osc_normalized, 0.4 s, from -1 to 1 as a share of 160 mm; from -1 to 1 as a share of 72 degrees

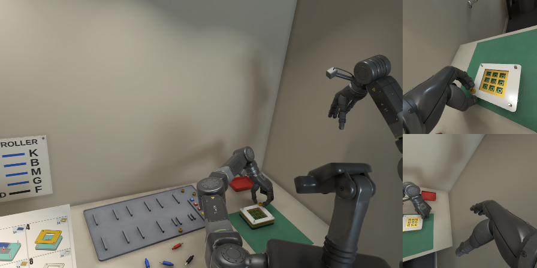R 545 -86 1293, 0 0 -100, 100 -1 0, 96, tips 15 -12 123, 21 106 124, 4 106 125, -13 107 122, -28 104 102. L 634 93 850, -1 -2 -100, 20 98 -2, 22, tips 15 -29 124, 24 -66 125, 6 -66 125, -10 -42 63, -22 -40 57. Base. Camera -459 280 1599, 92 8 -39, 14 -99 10

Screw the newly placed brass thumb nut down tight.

[0.000, -0.002, 0.000, 0.000, 0.000, 0.000, -1.00, 0.000, 0.000, 0.000, 0.000, 0.000, 0.000, 0.000, 0.000, 0.000, 0.000, 0.000, 0.000, 0.000, 0.000, 0.000, -0.003, -0.003, 0.071, 0.003, -0.001, 0.255, 0.54, 0.000, 0.000, 0.000, 0.000, 0.000, 0.000, 0.000, 0.000, 0.000, 0.000, 0.007, 0.008, 0.003, 0.005, 0.007, 0.000, 0.000, 0.000]
